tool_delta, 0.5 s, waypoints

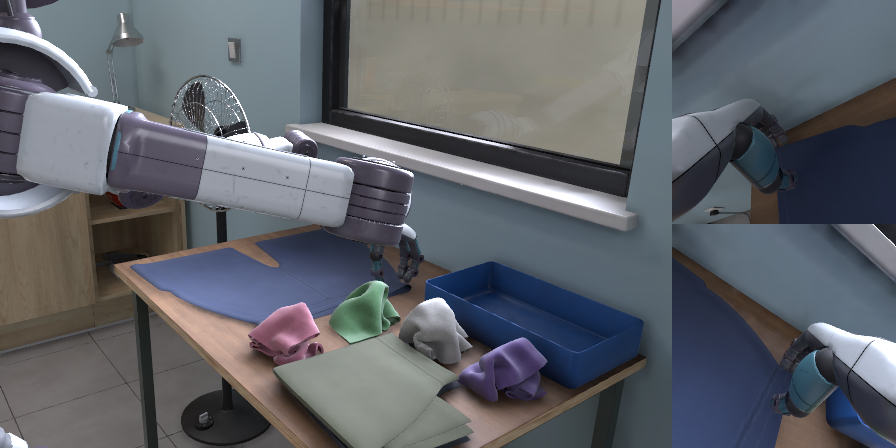R 145 580 1394, -1 100 -1, 82 1 58, 50, tips 21 23 153, 30 93 155, 6 93 154. L 5 574 1796, -1 100 -1, -73 -1 -69, 50, tips 22 -23 153, 30 -93 155, 6 -94 154. Base. Camera 619, 1 31 95, 100 -2 0

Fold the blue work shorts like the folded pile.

R502503516499500500499t500500500i500500500m500500500 L500497516501501500499t500500500i500500500 B500500500
